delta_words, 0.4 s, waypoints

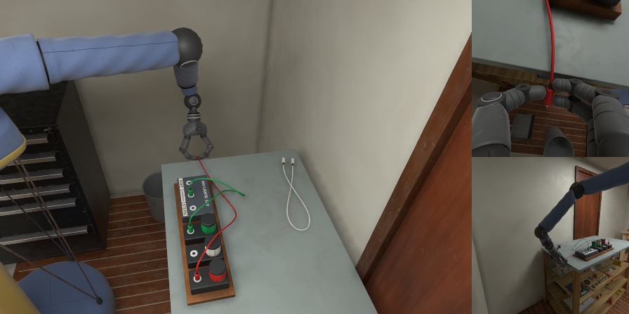R -145 1075 1166, 8 85 -53, -95 -9 -30, 10, tips 0 -19 159, 15 12 160, -15 15 159. Base. Camera 1056, 2 67 74, 100 -3 0

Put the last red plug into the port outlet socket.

R up 8 close 10t500517490i500488493m500486493 B500500500
